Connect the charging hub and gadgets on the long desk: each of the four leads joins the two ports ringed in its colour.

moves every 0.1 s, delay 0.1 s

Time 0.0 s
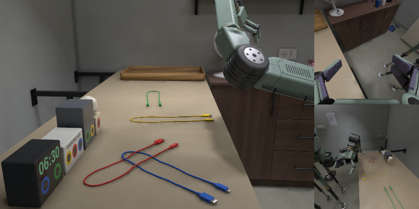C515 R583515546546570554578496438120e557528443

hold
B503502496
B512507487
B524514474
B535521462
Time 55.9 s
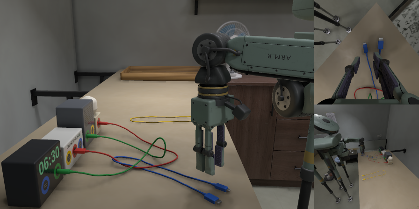C515 R528574395503600496423500436036e607521358

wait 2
R502504498500496500485
R504508496500492500500
R505512495500489500500
R505515496500488500500
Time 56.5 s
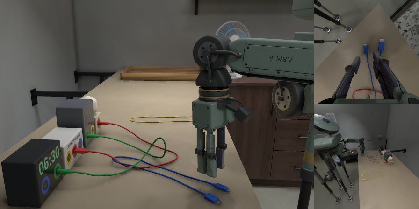C515 R529576394504600496428500430029e609521359

R504516497500492500500
R502515498
R501511500
R500507500
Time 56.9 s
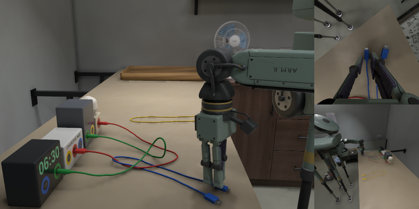C515 R530582393504600496435500424021e610522358

R500503500
hold
R500500500
R500500500500499500479
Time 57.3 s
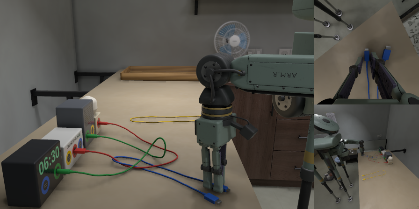C515 R530584393504600496435500424021e610523358

hold
hold
hold
hold
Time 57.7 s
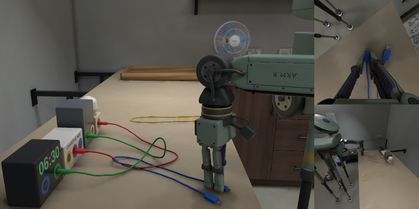C515 R530584393504600496436500423013e610523358

hold
hold
hold
R499491499
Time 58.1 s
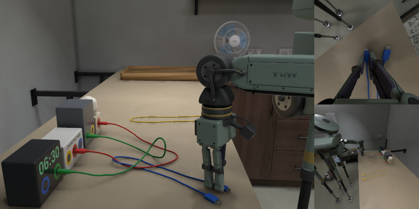C515 R530584393504600496436500423012e610523358

R497482499498503501500
R491477499493512504500
R484478499487521507500
R479482498483526508500e489492501
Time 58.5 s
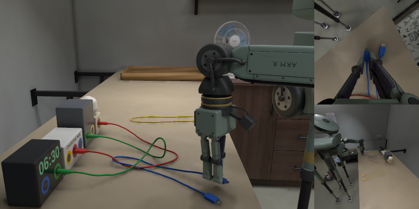C515 R527576392499599489427492432012e609518359

R475487497482529507500
R473491497481531504500
R471493496480532502500
R469495496481531500500
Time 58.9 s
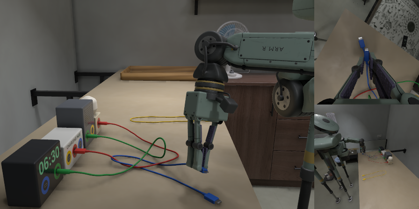C515 R518571391484594470409474467012e603516360

R468496495482530499500e478511495
R466497494483531497500e478515494
R465499493484531495500
R465499493485530494500
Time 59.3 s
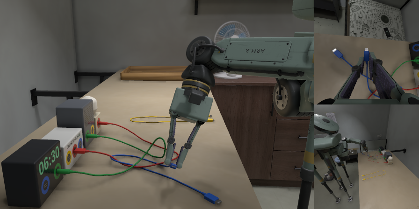C515 R504570389468584457405474519012e594518359

R463499493486531493500
R463500492489531492500
R462500491491532491500
R463501491493533491500
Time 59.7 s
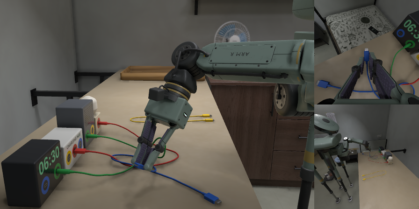C515 R489569387457580457422492563012e588518359

R463502491495533492500
R463504490497534493500
R464504491500534493500
R466505491503533495500
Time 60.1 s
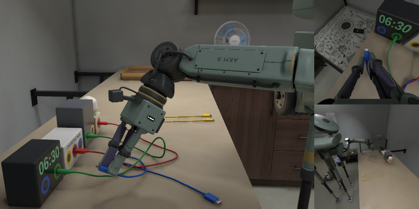C515 R472570383450583474462506592012e584522358

R468507492505531497500
R470512494505522498500
R473515498504512499500
R480513500502505500500
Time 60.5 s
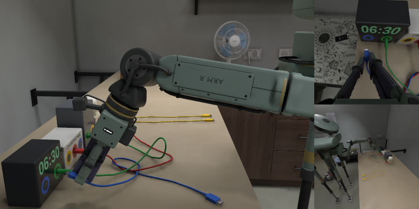C515 R457574380450587502506501600012e573534358

R488510500
R495505499
hold
hold
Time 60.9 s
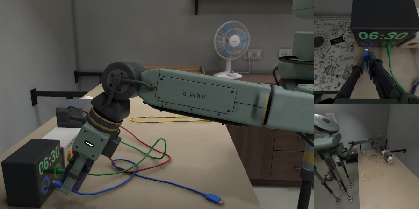C515 R452578380450587504508500600012e570536358

hold
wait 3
R500500501500500499500
R499501501500500496500
R498502500499500492500
